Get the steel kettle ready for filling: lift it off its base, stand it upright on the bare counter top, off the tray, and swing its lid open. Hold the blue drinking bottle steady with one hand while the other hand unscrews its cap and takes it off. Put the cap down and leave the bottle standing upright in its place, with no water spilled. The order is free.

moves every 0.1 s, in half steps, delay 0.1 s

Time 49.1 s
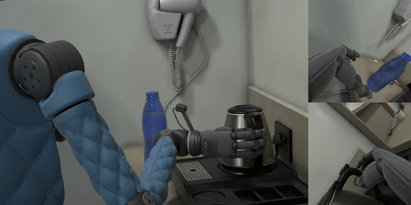C512 R562591554593500537537500407021t517531622i525566624m506571624r485570621e487608489 L456599619592537508508500400096t517513621i529394623m506393625r482393621e351595631

Rt499491502
Rt500495501
Rt500499500
Rt500505500i500495500m500497500r500497500
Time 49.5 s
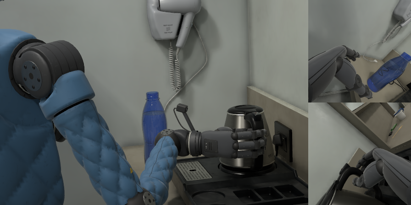C512 R562591554593500537537500407030t517523624i526570625m506570624r485570621e487608489 L456599619592537508508500400096t517513621i529394623m506393625r482393621e351595631

Rt500506500i499494500m500495500r500495500
Ri499493500m500495500
Rt500505500i499493500m500495500r500495500
Rt500505500i500498499m500495500r500495500
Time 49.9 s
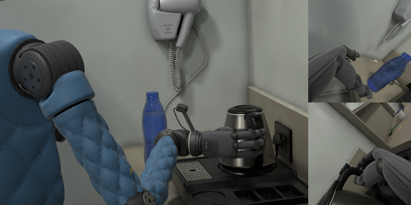C512 R562591554593500537537500407019t517529624i525564626m506565625r486565621e487608489 L456599619592537508508500400096t517513621i529394623m506393625r482393621e351595631

Rt500505500i500499499m500495500r500495500
Rt501507498i499492498m500498499r501493500
Rt502520492i499484495m500495497
Rt504532485i498478492m500491495r500495498
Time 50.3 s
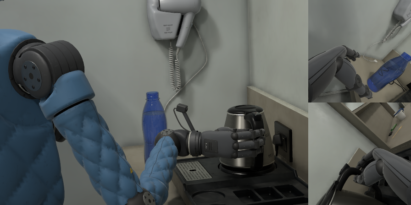C512 R562591554593500537537500407014t517531623i525562625m506562624r486559622e487608489 L457599619592537508508500400096t517513621i529394623m506393625r482393621e351595631

R498496500t504535484i498478491m500491496r500494498
hold
R498496498500500500500t505534484r500495498
R498496498502500500500r500494498
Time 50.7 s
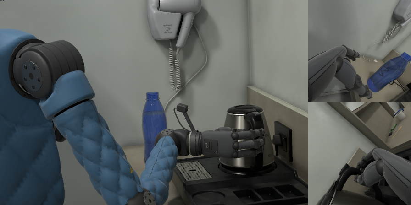C512 R562591554593500537537500407013t516532623i525561625m506562624r486559621e487608489 L457599619592537508508500400096t517513621i529394623m506393625r482393621e351595631

R498492498508500500500
R498486498513500501500
R498478500516498500500
R497470505517498502500e507496511
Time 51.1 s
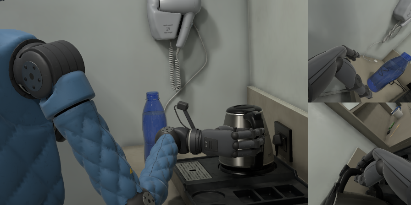C512 R562589554593498536537508407013t514531623i525560625m506562624r486562622e486608491 L457599619592537508508500400096t517513621i529394623m506393625r482393621e351595631

R497464515515494503500
R501462531510490500500t510535484i499482493r501490496
R503468551506484501500
R503472567504478501500t514536484i499486494r501487495
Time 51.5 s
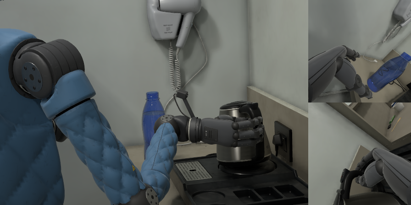C512 R563582564589497545545514412012t510531623i524557624m506563624r486566623e489607495 L457599619592537508508500400096t517513621i529394623m506393625r482393621e351595631

R503480579504474501500
R505486585504470501500e522488532
R503490587502466502500t515536484r501488495
R503492585502466502500
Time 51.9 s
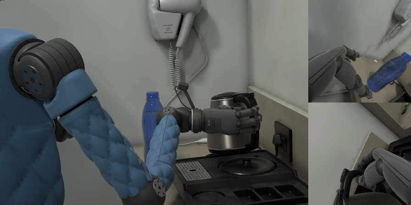C512 R564580581578498562562514423013t511531623i524557624m506563624r486565622e493605502 L457599619592537508508500400096t517513621i529394623m506393625r482393621e351595631

R499494586502468502500
R497494587502468502500t515536484r501490496
R495496587502466502500
R493496588503468503500
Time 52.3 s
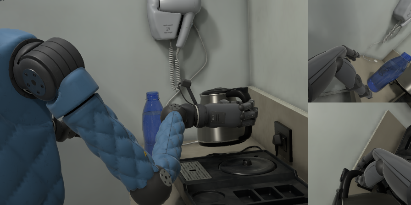C512 R563580602561498580579514440013t512531623i524558624m506563624r486565621e497602508 L457599619592537508508500400096t517513621i529394623m506393625r482393621e351595631

R489498587503468503500t516536483r500491497
R485500587502468502500e520480534
R482502586503468503500e519478537
R480504584501468504500
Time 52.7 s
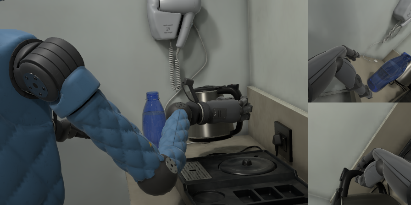C512 R560581622540498592591514461013t513531623i525558624m506563624r486565621e500598516 L457600619592537508508500400096t517513621i529394623m506393625r482393621e351595631

R473508580501468504500
R471514572501470504500
R469520564503474503500
R469522554503478503500t516536483i499484493m500490496r500492497
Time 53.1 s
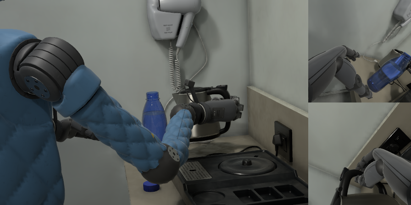C512 R553586641517498599598514484013t514531623i525559624m506563624r486565621e501595524 L457599619592537508508500400096t517513621i529394623m506393625r482393621e351595631

R473524543501480504500
R478520532501484504500
R484514520501490504500
R489506513501494504500
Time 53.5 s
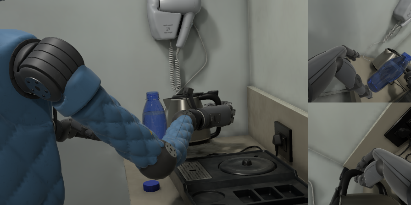C512 R549591647507498600599514494013t515531623i525559625m506563624r486564620e499594528 L456599619592537508508500400096t517513621i529394623m506393625r482393621e351595631

R493500506
hold
R499496496499500504500
hold
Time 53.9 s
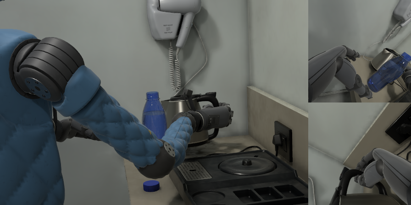C512 R548592648506498600599515495013t515531623i525559625m506563624r486564620e499594528 L456599619592537508508500400096t517513621i529394623m506393625r482393621e351595631

Rt516536483
R498494498501500504500
hold
hold
